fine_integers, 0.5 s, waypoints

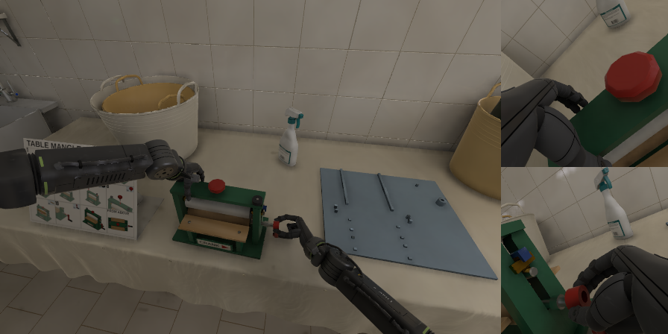R 556 -125 81, 40 86 -32, 92 -37 15, 17, tips 10 22 104, 20 52 106, 6 52 106, -9 36 47, -18 35 43. L 631 123 190, 0 0 -100, -95 30 0, 69, tips 12 1 104, 20 -80 105, 5 -80 105, -8 -34 55, -18 -33 50. Base. Camera 140 -10 663, 77 -6 -63, -7 -100 0
55621,-12450,8096,-17364,-13205,-13895,1666,1045,2249,10410,1990,5188,10552,620,5161,10559,-896,3592,4688,-1841,3489,4271,63141,12330,19005,-18563,25325,28,6863,1228,111,10423,1987,-7995,10536,526,-8029,10478,-823,-3398,5532,-1796,-3258,5001,0,0,0

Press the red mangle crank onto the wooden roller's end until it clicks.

55754,-11948,7599,-17316,-13199,-13930,156,1846,4439,9712,1779,3821,10037,533,4121,10127,-914,3612,4660,-1807,3487,4270,63084,12513,19023,-18567,25327,8,6874,1239,116,10421,1978,-7969,10528,521,-8048,10478,-825,-3401,5544,-1736,-3266,4943,7,6,7
